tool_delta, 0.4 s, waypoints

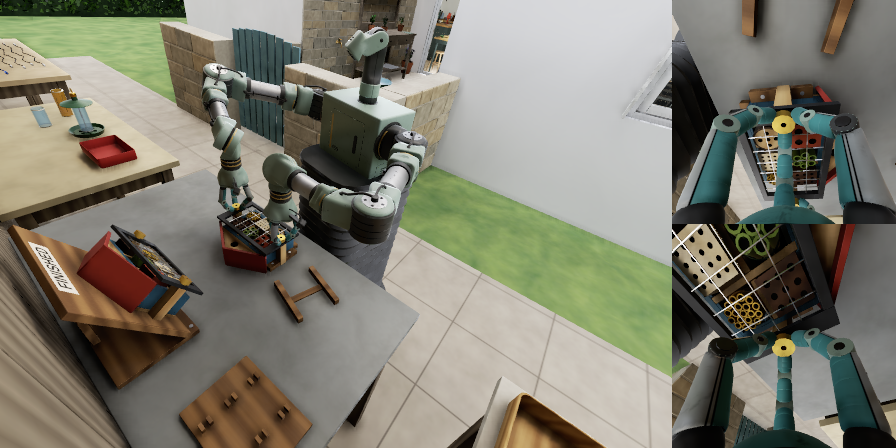R -268 630 828, 0 100 0, -99 0 14, 20, tips 0 -18 145, 16 9 146, -15 10 145. L -98 631 687, 0 100 0, -26 0 -97, 20, tips 0 18 145, 15 -10 145, -16 -8 146. Base. Camera 738, 7 63 77, 99 -11 0

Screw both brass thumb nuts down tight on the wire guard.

R500499499500501622486t500515492i479489487m518487488 L501500499500500619485t500485493i481513487m522509487 B500500500
